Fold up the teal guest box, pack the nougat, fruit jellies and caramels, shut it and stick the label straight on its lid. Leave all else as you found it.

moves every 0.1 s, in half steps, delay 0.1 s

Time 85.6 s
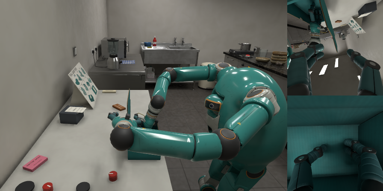C520 R500655490467594505497494600043t500470645i512530647m488530647e540583556 L483594436497521598405470504060t500540645i512462647m488462646e559588379

Rt500493502 L499500585500502500500
R508528503 L499500585
Rm500498500 L499502568501502510500
Rt500493502m500498500 L501504547500504523500
L501508527498504533500
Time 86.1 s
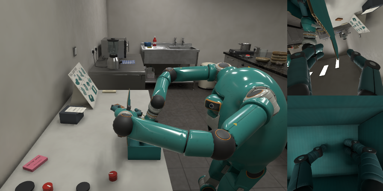C520 R500655491467594504498495600043t500470645i512530647m488530646e540583556 L484595456498521598407465506060t500540645i512462647m488462646e557591382

Rt500493502 L501510510498504538500
L501512501499504542500
Rt500492502 L501512499499504545500
L501512499498504544500
L501512499498504544500e514512489
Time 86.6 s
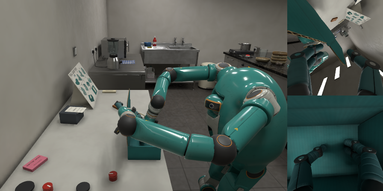C520 R500655491467594504498495600043t500470645i512530647m488530646e540583556 L484597458493520598427432509060t500540645i512462647m488462646e560596380

L504512499498504544500
L504512499498504544500
Rt500492502 L503508497498504544500
L506508497497506542500
Rm500499501 L509508497495508541500
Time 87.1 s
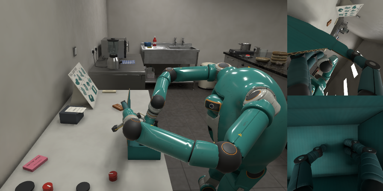C520 R500655491467594504498495600043t500469645i512530647m488530646e540583557 L486600458488518598462408512060t500540645i512462647m488462646e563600378

L510510499495508541500
Rt500492502 L511514497495508544500
L511516497494508545500t500498501
L509522497494508545500
L509528497494508545500
